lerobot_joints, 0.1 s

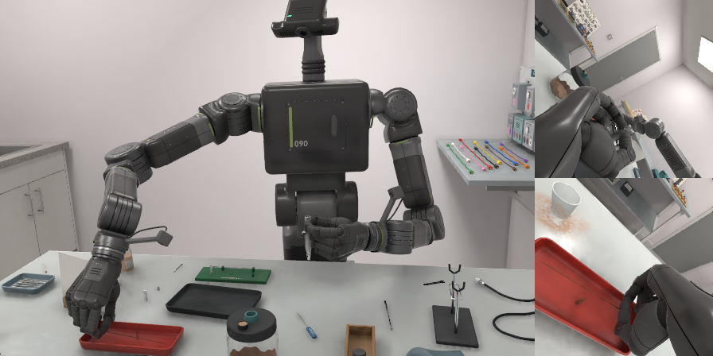R joints 61 53 -67 73 49 -55 35, 594 -427 20, -2 -10 -100, 99 -17 0, 0, tips 17 39 106, 19 50 108, 6 44 69, -9 41 62, -21 40 55. L joints 14 12 -25 100 103 -35 20, 438 -50 173, -18 -96 23, -98 18 -2, 0, tips 18 -35 106, 19 -54 108, 7 -45 63, -10 -43 56, -22 -42 51. Torso joints 369. Base. Camera 1378 -68 502, -97 -5 -24, -4 100 -4
{"right_j1.pos": 60.8, "right_j2.pos": 53.3, "right_j3.pos": -66.9, "right_j4.pos": 73.4, "right_j5.pos": 48.9, "right_j6.pos": -54.6, "right_j7.pos": 34.7, "right_grip.pos": 0, "right_thumb_x.pos": 17.4, "right_thumb_y.pos": 39.3, "right_thumb_z.pos": 105.8, "right_index_x.pos": 19.3, "right_index_y.pos": 50.3, "right_index_z.pos": 107.8, "right_middle_x.pos": 6.3, "right_middle_y.pos": 43.6, "right_middle_z.pos": 69.1, "right_ring_x.pos": -9.5, "right_ring_y.pos": 40.9, "right_ring_z.pos": 61.5, "right_little_x.pos": -21.1, "right_little_y.pos": 39.9, "right_little_z.pos": 55.3, "left_j1.pos": 14.1, "left_j2.pos": 12.3, "left_j3.pos": -25.1, "left_j4.pos": 99.8, "left_j5.pos": 103.4, "left_j6.pos": -34.6, "left_j7.pos": 20.3, "left_grip.pos": 0, "left_thumb_x.pos": 17.9, "left_thumb_y.pos": -34.9, "left_thumb_z.pos": 106.2, "left_index_x.pos": 19.0, "left_index_y.pos": -54.5, "left_index_z.pos": 107.9, "left_middle_x.pos": 6.6, "left_middle_y.pos": -45.3, "left_middle_z.pos": 62.9, "left_ring_x.pos": -10.0, "left_ring_y.pos": -42.7, "left_ring_z.pos": 55.9, "left_little_x.pos": -22.0, "left_little_y.pos": -41.6, "left_little_z.pos": 50.5, "t1.pos": 369.3, "forward.pos": 0.0, "left.pos": 0.0, "turn_left.pos": 0.0}

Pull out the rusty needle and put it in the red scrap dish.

{"right_j1.pos": 60.3, "right_j2.pos": 53.1, "right_j3.pos": -67.0, "right_j4.pos": 72.9, "right_j5.pos": 48.6, "right_j6.pos": -53.9, "right_j7.pos": 34.8, "right_grip.pos": 0, "right_thumb_x.pos": 17.6, "right_thumb_y.pos": 42.9, "right_thumb_z.pos": 103.7, "right_index_x.pos": 20.1, "right_index_y.pos": 46.2, "right_index_z.pos": 105.3, "right_middle_x.pos": 6.2, "right_middle_y.pos": 43.6, "right_middle_z.pos": 69.0, "right_ring_x.pos": -9.6, "right_ring_y.pos": 41.1, "right_ring_z.pos": 62.3, "right_little_x.pos": -20.6, "right_little_y.pos": 40.0, "right_little_z.pos": 55.8, "left_j1.pos": 14.1, "left_j2.pos": 12.3, "left_j3.pos": -25.1, "left_j4.pos": 99.8, "left_j5.pos": 103.4, "left_j6.pos": -34.6, "left_j7.pos": 20.3, "left_grip.pos": 0, "left_thumb_x.pos": 20.1, "left_thumb_y.pos": -54.9, "left_thumb_z.pos": 95.2, "left_index_x.pos": 23.9, "left_index_y.pos": -33.5, "left_index_z.pos": 89.0, "left_middle_x.pos": 6.6, "left_middle_y.pos": -45.4, "left_middle_z.pos": 63.0, "left_ring_x.pos": -10.5, "left_ring_y.pos": -42.2, "left_ring_z.pos": 56.5, "left_little_x.pos": -21.5, "left_little_y.pos": -41.6, "left_little_z.pos": 50.9, "t1.pos": 369.4, "forward.pos": 0.0, "left.pos": 0.0, "turn_left.pos": 0.0}
